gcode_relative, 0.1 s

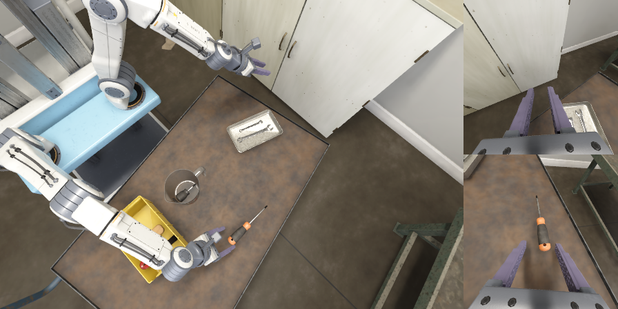R 924 85 680, 23 55 -80, 96 -25 11, 60. L 598 599 833, 26 73 -63, 94 -34 0, 28. Camera 881 82 1539, -18 26 -95, 71 70 6

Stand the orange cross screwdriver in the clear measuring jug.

T1 G91 G1 X1.7 Y1.2 Z-1.6 A1.6 B0.0 C-0.9 S60.4
T2 G91 G1 X-5.9 Y-1.6 Z21.5
